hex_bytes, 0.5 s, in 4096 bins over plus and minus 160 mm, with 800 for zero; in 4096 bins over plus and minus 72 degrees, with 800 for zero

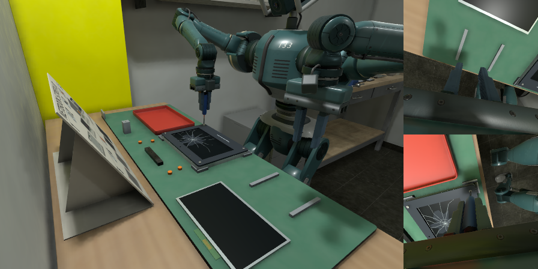R 16 284 898, 0 100 0, 86 0 52, 17. L 230 211 454, 0 100 0, -65 0 76, 30. Base. Camera 392, 1 41 91, 100 -2 0

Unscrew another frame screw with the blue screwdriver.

8048017FE8008001BCFFF800800800800800800BA7800800800
